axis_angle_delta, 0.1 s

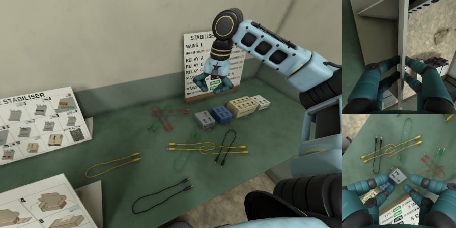R 460 -332 332, 0 0 -100, 68 74 0, 33, tips 19 -24 109, 19 24 109, -19 17 131, -19 -17 131. L 344 388 237, -41 0 -91, -91 1 41, 0, tips 19 9 129, 19 -3 129, -19 -3 129, -19 9 130. Base. Head -22 45. Camera 130 -30 625, 66 -27 -70, -38 -93 0

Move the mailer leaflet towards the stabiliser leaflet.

right position: 0.0 0.0 0.0; rotation: 0.86 0.49 0.12 0.1; index: 0.0 0.0 0.0; middle: 0.0 -0.1 0.0; ring: 0.0 0.1 0.0
left position: 2.3 0.1 -1.0; rotation: 0.09 1.00 0.00 5.3; thumb: 0.0 -2.3 -1.4; index: 0.0 3.6 -3.2; middle: 0.0 3.5 -3.2; ring: 0.0 -4.1 -3.5
base: 0.0 0.0 0.0
